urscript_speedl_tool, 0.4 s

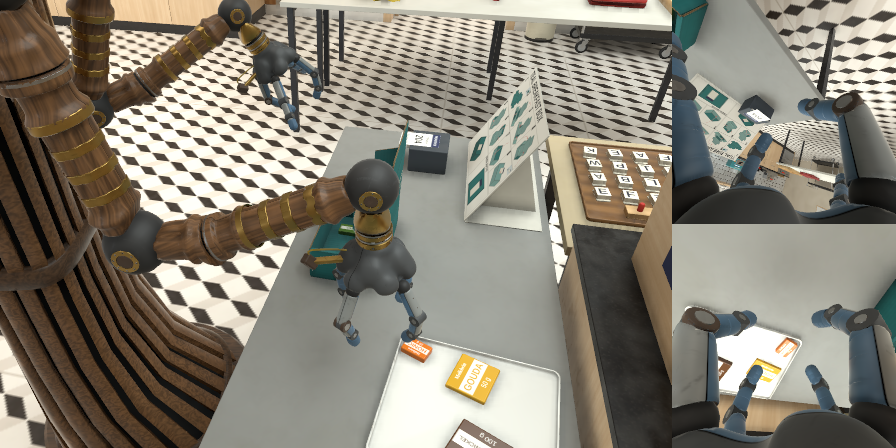R 74 724 685, 8 100 2, 69 -7 72, 109, tips 0 -64 179, 64 0 179, 0 65 179, -64 0 179. L -92 629 1393, 55 83 7, -83 54 10, 61, tips 0 41 179, 146 0 157, 0 -40 179, -146 0 158. Base. Camera 841, 0 60 80, 100 0 0

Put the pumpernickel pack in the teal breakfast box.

speedl(in_tool([-0.280, -0.027, 0.028, 0.07, 0.06, -0.10]), a=5) # right
rq_move(112) # right
set_thumb([0.000, 0.000, 0.000]) # right
set_index([0.000, 0.000, 0.000]) # right
set_middle([0.000, 0.000, 0.000]) # right
set_ring([0.000, 0.000, 0.000]) # right
speedl(in_tool([0.001, 0.000, 0.000, 0.00, 0.00, 0.00]), a=5) # left
rq_move(175) # left
set_thumb([0.000, 0.000, 0.000]) # left
set_index([0.000, 0.000, 0.000]) # left
set_middle([0.000, 0.000, 0.000]) # left
set_ring([0.000, 0.000, 0.000]) # left
set_base([0.000, 0.000, 0.000])
